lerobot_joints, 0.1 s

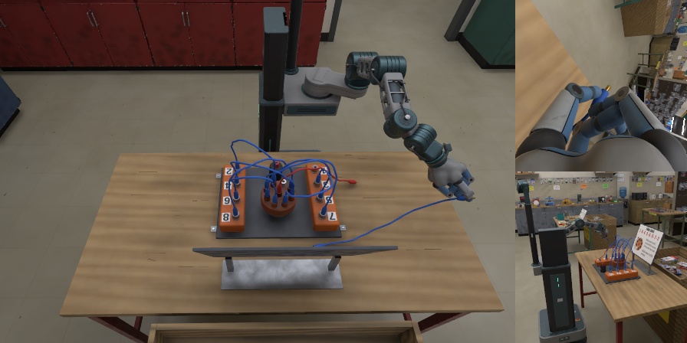R joints 24 67 54 60 -49 24 25, 442 -656 192, 69 -39 -61, -1 -85 53, 10, tips 0 -13 159, -15 0 130, 0 16 157, 23 0 97. Torso joints 569. Base. Camera -242 -1184 990, 1 62 -78, 100 -1 0
{"j1.pos": 23.6, "j2.pos": 67.0, "j3.pos": 53.9, "j4.pos": 60.2, "j5.pos": -49.0, "j6.pos": 23.6, "j7.pos": 24.6, "grip.pos": 6, "thumb_x.pos": 0.0, "thumb_y.pos": -12.6, "thumb_z.pos": 158.6, "index_x.pos": -14.7, "index_y.pos": 0.0, "index_z.pos": 130.3, "middle_x.pos": 0.0, "middle_y.pos": 16.0, "middle_z.pos": 156.9, "ring_x.pos": 22.5, "ring_y.pos": 0.0, "ring_z.pos": 97.0, "t1.pos": 569.2, "forward.pos": 0.0, "left.pos": 0.0, "turn_left.pos": 0.0}

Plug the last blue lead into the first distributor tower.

{"j1.pos": 14.8, "j2.pos": 78.4, "j3.pos": 49.2, "j4.pos": 62.4, "j5.pos": -52.5, "j6.pos": 24.8, "j7.pos": 11.5, "grip.pos": 0, "thumb_x.pos": 0.0, "thumb_y.pos": 1.0, "thumb_z.pos": 151.9, "index_x.pos": -17.2, "index_y.pos": 0.0, "index_z.pos": 127.1, "middle_x.pos": 0.0, "middle_y.pos": -0.9, "middle_z.pos": 147.6, "ring_x.pos": 23.5, "ring_y.pos": 0.0, "ring_z.pos": 99.4, "t1.pos": 570.2, "forward.pos": 0.0, "left.pos": 0.0, "turn_left.pos": 0.0}
